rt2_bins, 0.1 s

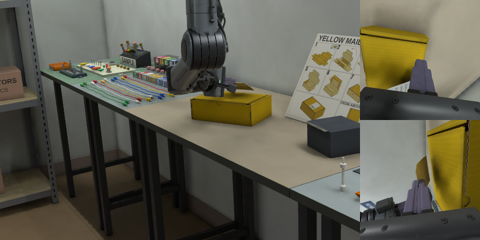R 400 -41 955, 97 13 -23, -22 -3 -97, 0. L 475 71 960, 13 2 -99, 98 13 13, 0. Base. Camera -969 -1136 1327, 69 67 -27, 68 -73 -7

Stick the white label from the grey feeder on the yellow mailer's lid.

0 128 129 128 128 128 128 255 128 128 128 128 128 128 255 128 128 128
